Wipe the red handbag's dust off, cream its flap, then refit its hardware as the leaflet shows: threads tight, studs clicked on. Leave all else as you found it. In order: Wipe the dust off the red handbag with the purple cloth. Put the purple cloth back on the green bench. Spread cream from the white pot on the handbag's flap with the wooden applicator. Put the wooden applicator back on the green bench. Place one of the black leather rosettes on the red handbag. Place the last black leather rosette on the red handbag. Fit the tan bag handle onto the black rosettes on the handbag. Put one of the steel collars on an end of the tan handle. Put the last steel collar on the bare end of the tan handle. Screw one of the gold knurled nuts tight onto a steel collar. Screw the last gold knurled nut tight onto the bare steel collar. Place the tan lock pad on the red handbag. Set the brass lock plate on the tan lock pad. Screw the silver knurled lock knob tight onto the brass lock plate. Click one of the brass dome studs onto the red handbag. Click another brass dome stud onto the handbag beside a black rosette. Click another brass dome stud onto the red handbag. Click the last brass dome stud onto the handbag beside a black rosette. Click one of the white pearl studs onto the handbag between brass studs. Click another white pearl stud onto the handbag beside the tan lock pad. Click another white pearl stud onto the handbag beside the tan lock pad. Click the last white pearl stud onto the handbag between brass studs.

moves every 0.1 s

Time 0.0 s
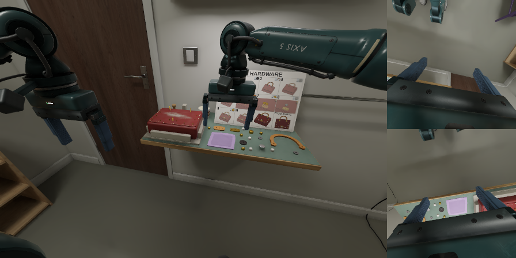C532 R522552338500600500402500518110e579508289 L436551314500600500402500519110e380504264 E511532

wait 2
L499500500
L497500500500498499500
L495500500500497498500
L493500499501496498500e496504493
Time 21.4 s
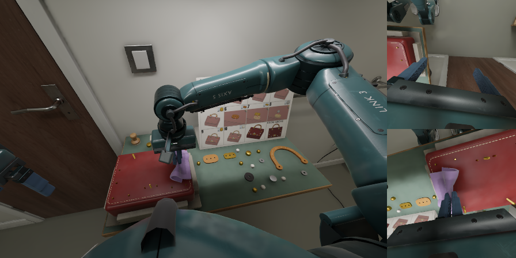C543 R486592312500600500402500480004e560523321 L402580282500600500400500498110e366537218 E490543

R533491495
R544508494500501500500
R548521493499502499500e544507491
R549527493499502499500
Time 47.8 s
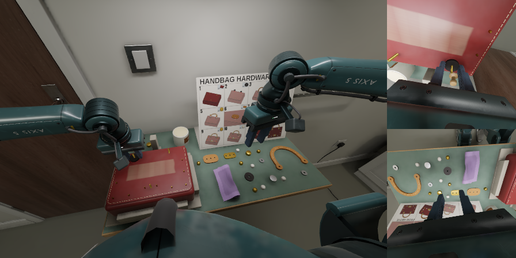C543 R546579321500600500407500463035e616524292 L447598320496598520402500481031e384532275 E490543

L500500500500500499510
L500500500500500499508
hold
hold
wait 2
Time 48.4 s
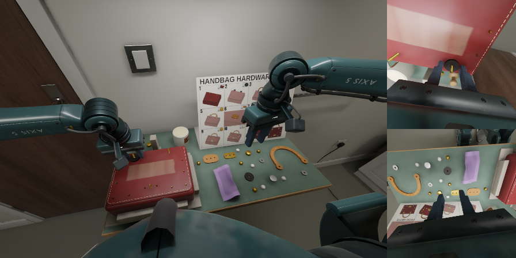C543 R546579321500600500407500463035e616524292 L447598320496598520402500481039e384532275 E490543

R503512496500502500508 L500487499e501491499
R506527492500504500500 L497474497e498484494
R509541490500506500500 L484471488498502500500
R509550489500508500500 L469478476496503500500
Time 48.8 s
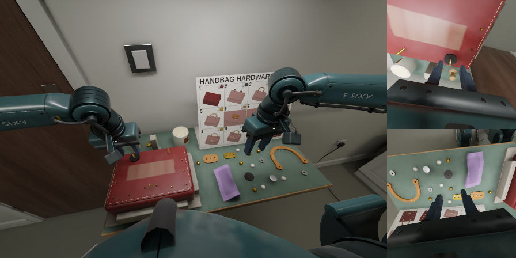C543 R548586319500600500406500467043e618528291 L446591319497598520402501481039e382527271 E490543

R508555488500508500500 L460485469495504500500
R508553488500507500500 L458490467495505500500
R507542491500505500500e503512498 L459492467494505500500
R506529494500504500500e501506499 L458493466494504500500
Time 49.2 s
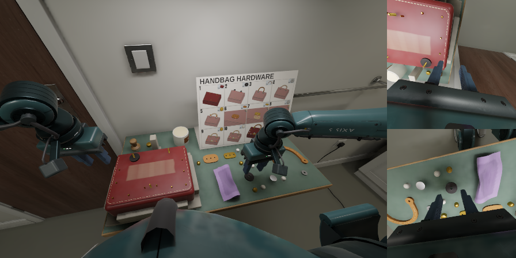C543 R551610314500600499402500478043e620535289 L428584304499599513401500488039e370529251 E490543

R503515497 L458492466494504500500
L458493466494504500500
L459493468494504500500
L461493469494504500500
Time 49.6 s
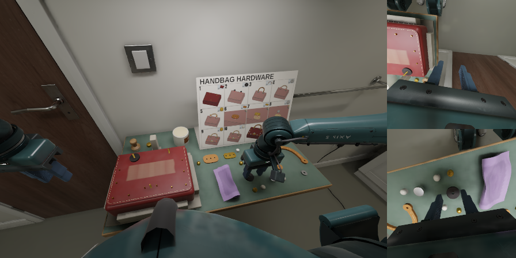C543 R552614313500600499402500480043e620536289 L411581290500600505400501494039e365534228 E490543

L469494475495503501500
L478496483497502501500
L489498492
hold
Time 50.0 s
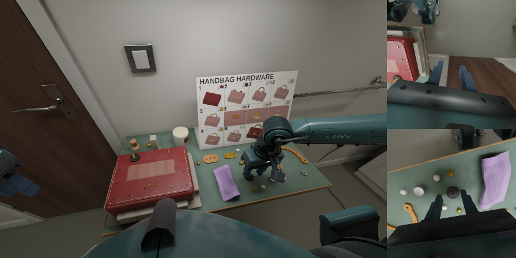C543 R552614313500600499402500480043e620536289 L402580282500600501400500498039e366537217 E490543

L499500500
hold
hold
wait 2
R499500501
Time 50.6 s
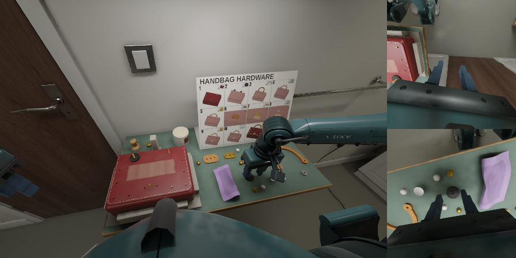C543 R552614313500600499402500480043e620536289 L401580282500600500400500498039e366537217 E490543

hold
hold
hold
R499506500
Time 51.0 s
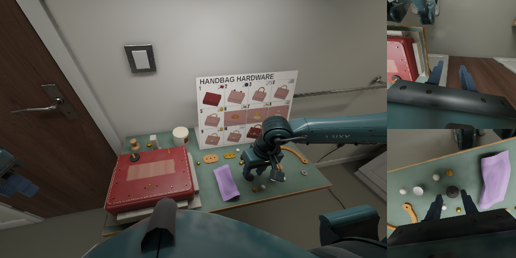C543 R552614314500600499402500480043e619536290 L401580282500600500400500498039e366537217 E490543

R498512501
R498514501
R499511500501500500500
R500506500
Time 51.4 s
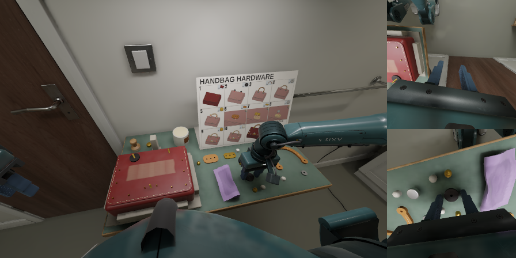C543 R551619314500600500402500480043e618537292 L401580282500600500400500498039e366537217 E490543

hold
hold
R500501500500501500460
R500501500500500500460
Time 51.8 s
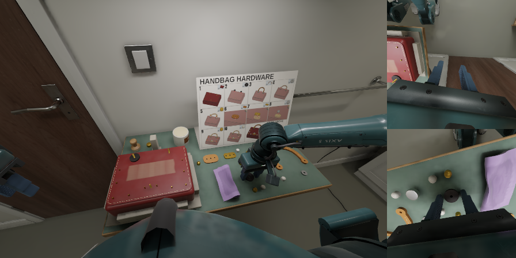C543 R551619314500600500402500480039e618538291 L401580282500600500400500498039e366537217 E490543

R501501500500500499461
hold
hold
hold
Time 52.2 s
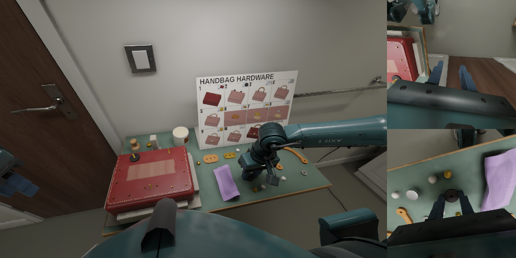C543 R551619314500600500402500480033e618538292 L401580282500600500400500498039e366537217 E490543

R497488501
R491475502
R478467504
R466468506e478482526 L500500500
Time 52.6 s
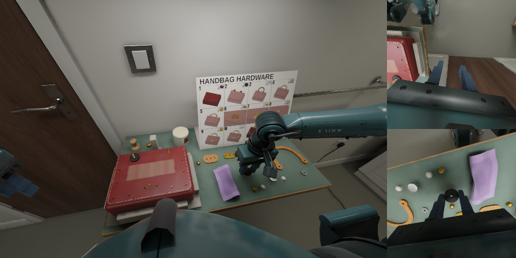C543 R545609315501600500402501480033e616535294 L401580282500600500400500498039e365537217 E490543

R458472508e468481533
R454477508e463485534
R453480508e459487532
R452481508500500501500e458486528
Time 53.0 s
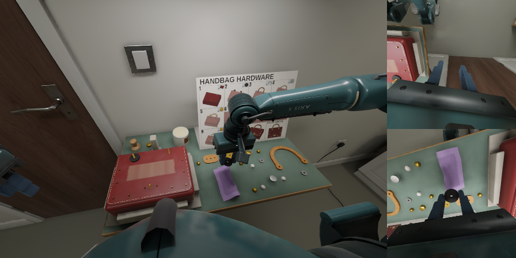C543 R526600318501600500402501480033e601528308 L401580282500600500400500498039e366537217 E490543

R452482508e457487524
R452482508
R452481509
R452481509
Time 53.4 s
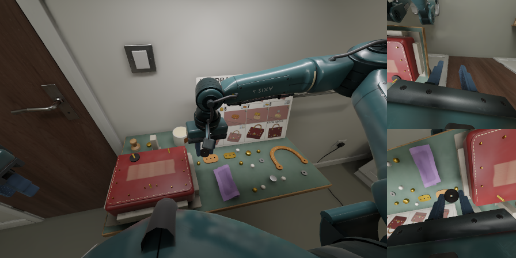C543 R506591321501600500402501480033e582523317 L401580282500600500400500498039e366537217 E490543

R452481508
R453481508
R453481508e456489504
R456483508
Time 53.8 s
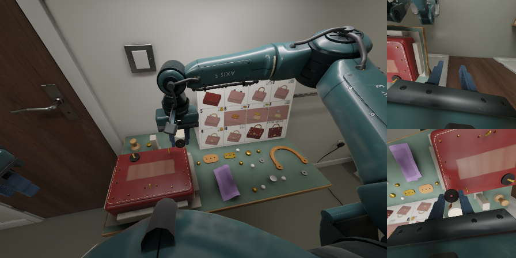C543 R486583324501600500402501480033e562519320 L401580282500600500400500498039e366537217 E490543

R465487506
R477491504
R489495502
hold
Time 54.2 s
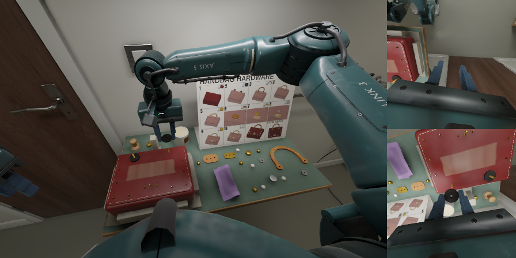C543 R477580325500600500402500480033e552518320 L401579282500600500400500498039e366537217 E490543

hold
hold
hold
R500512499
R500523499
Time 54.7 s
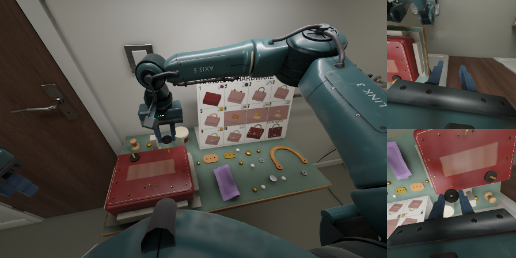C543 R477583325500600500402500480033e552519321 L401579282500600500400500498039e366537217 E490543

R500526499
R499522499
R500517499
R500513500
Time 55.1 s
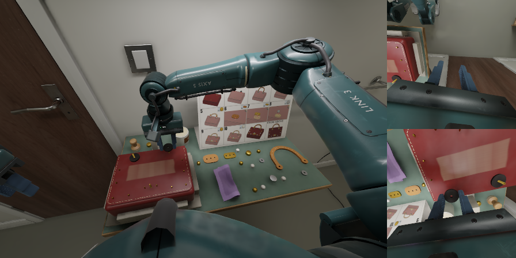C543 R477591325500600500402500480033e551523322 L401579282500600500400500498039e366537217 E490543

R500507500
hold
hold
hold
R500506500
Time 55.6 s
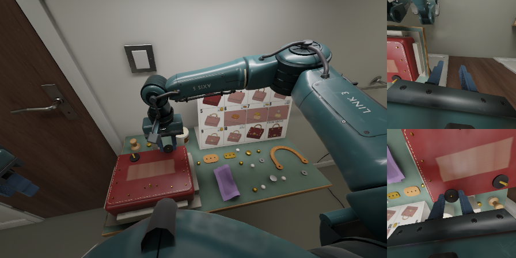C543 R477593325500600500402500480033e551524322 L401579282500600500400500498039e366537217 E490543

R500511500
R500513500
R500512500
R500508500
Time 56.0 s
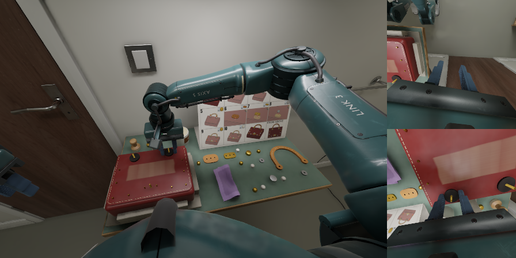C543 R477597325500600500402500480033e550527322 L401579282500600500400500498039e366537217 E490543

hold
hold
R501501500500500500510
R501501500500500500508
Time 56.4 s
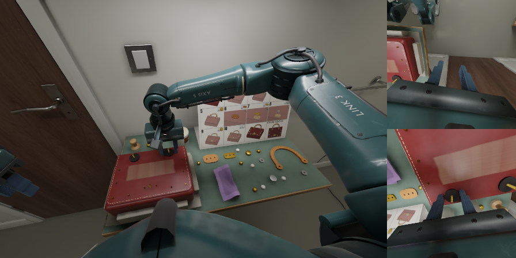C543 R477598325500600500402500480042e551527322 L401579282500600500400500498039e366537217 E490543

hold
hold
R500494500
R501480500
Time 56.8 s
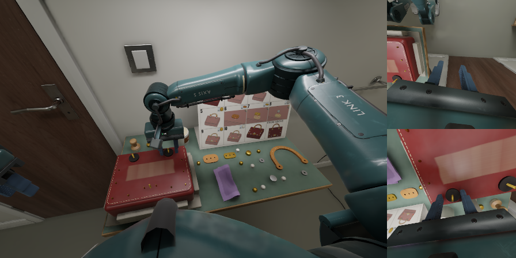C543 R477596325500600500402500480041e551527322 L401579282500600500400500498039e366537217 E490543

R514477501500501500500
R534488502e534490498
R549501504500501500489e548494496
R553509504500501500500
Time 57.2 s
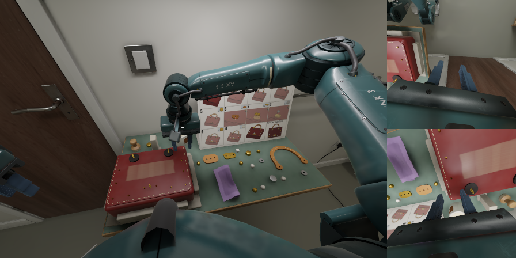C543 R492592326500600500402500481035e563523321 L401580282500600500400500498039e365537217 E490543

R553512503
R553513503499501499500
R553513503499502499500
R553513503
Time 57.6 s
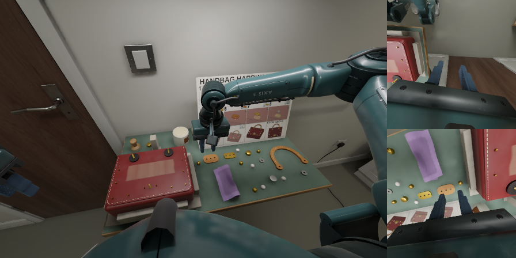C543 R514598328500600500401500484030e584526316 L401580282500600500400500498039e366537217 E490543

R552513503500501500500e545506478
R552513503500501500500e543506475
R552512503e541507472
R553512503500501499500
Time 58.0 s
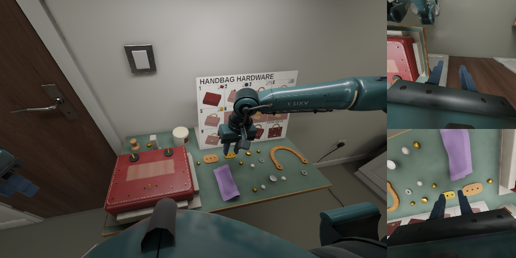C543 R536603329499600500401499485030e603529306 L401580282500600500400500498039e366537217 E490543

R553512504500502499500
R553513504
R553513503
R553513503500501500500
